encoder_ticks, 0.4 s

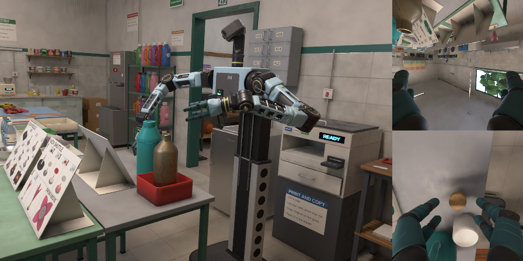R joints 82 63 -125 88 -94 48 21, 426 -389 85, 0 0 -100, -99 -12 0, 64, tips 19 -40 131, 19 41 131, -19 40 131, -19 -40 131. L joints -17 60 21 120 104 -38 -128, 517 284 433, 75 -61 -25, 63 77 -1, 112, tips 18 86 119, 19 -87 118, -19 -87 119, -19 87 119. Torso joints 860. Base. Camera 1124 1301 590, -53 -83 -19, -85 53 5
2979,2762,627,3051,983,2589,2291,64,19,-40,131,19,41,131,-19,40,131,-19,-40,131,1859,2727,2291,3411,3229,1620,593,112,18,86,119,19,-87,118,-19,-87,119,-19,87,119,860,0,0,2048

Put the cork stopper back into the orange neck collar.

2980,2762,626,3051,983,2589,2292,65,19,-40,131,19,41,131,-19,40,131,-19,-40,131,1866,2722,2305,3390,3241,1605,581,112,18,87,118,19,-87,118,-19,-87,119,-19,87,119,860,0,0,2048
